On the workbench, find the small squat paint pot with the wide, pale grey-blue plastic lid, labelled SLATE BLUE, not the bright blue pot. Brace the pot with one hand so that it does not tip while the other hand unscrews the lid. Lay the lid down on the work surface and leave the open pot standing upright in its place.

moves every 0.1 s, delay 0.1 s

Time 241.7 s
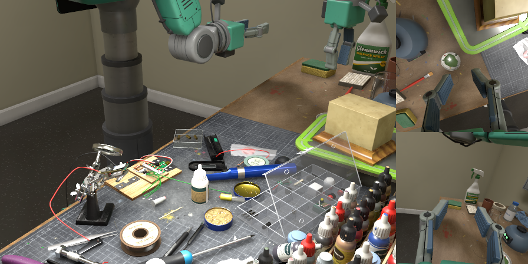C526 R529554497567500574574500433048e460477441 L572567467500600500425500434035e566506551

L498498500e496528497
Le495523496
hold
hold
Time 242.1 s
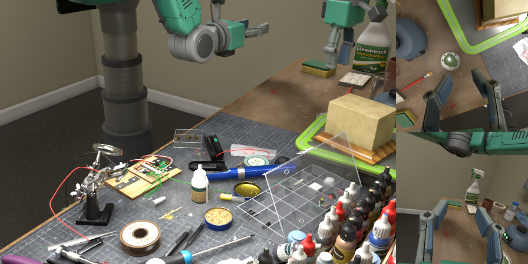C526 R529554497567500574574500433048e459477442 L572567467500600500425500434035e566517551

hold
Re495506490
Re484517472
Re474527459
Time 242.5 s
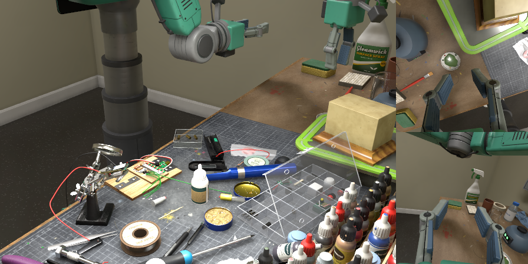C526 R529554497567500574574500433048e459477440 L572567467500600500425500434035e566517551

R498499499e471533458
Re472537463
Re472538468 L499498501
Re474540474
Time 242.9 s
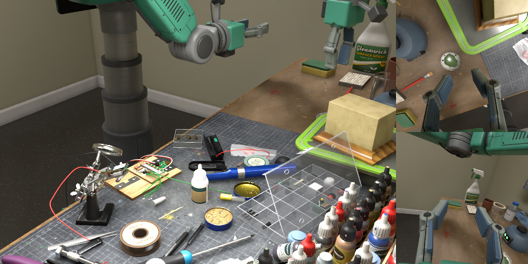C526 R529554497568500574574500432048e447490424 L571566466500600500425500434035e566517551

Re474541478
Re476541482
Re478540487 Le498500498
Re480537491
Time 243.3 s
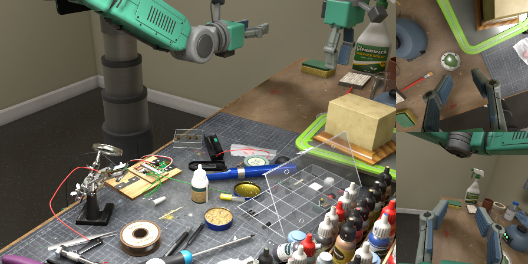C526 R529554497567500574574500433048e436507414 L571566467500600501425500434035e566518551

Re484534495
R499498501e485531497
Re491520499
R499498501
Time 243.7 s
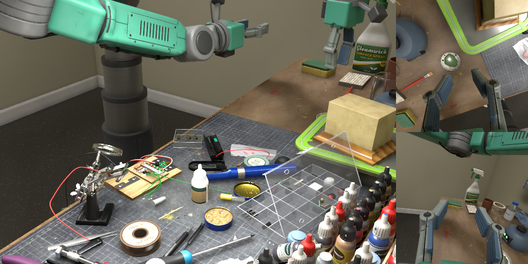C526 R528554496568500574574500432048e428522411 L571567467500600501425501434035e566517551

hold
hold
hold
hold
B502495500
